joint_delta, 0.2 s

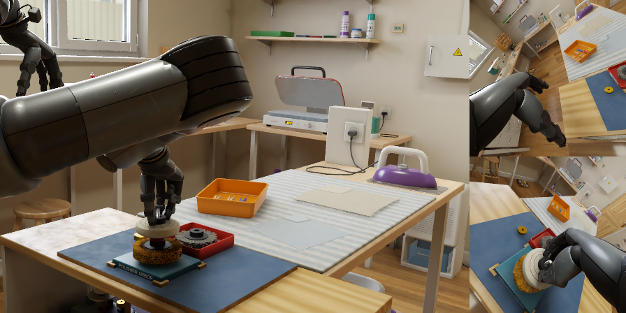R joints 105 86 -112 126 61 -50 76, 581 -227 962, -1 0 -100, 100 -3 -1, 29, tips 16 23 123, 25 69 124, 6 69 124, -14 42 56. L joints 90 51 -50 99 69 -98 62, 616 74 1193, 0 0 -100, -100 0 0, 96, tips 17 13 122, 29 -106 123, 6 -107 125, -18 -107 121. Torso joints 591. Camera -351 -669 1291, 94 29 -19, 30 -95 4

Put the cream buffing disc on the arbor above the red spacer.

R516503513499531484481518t500492500i501510500m500509500r500498507 L500501501501500500500500
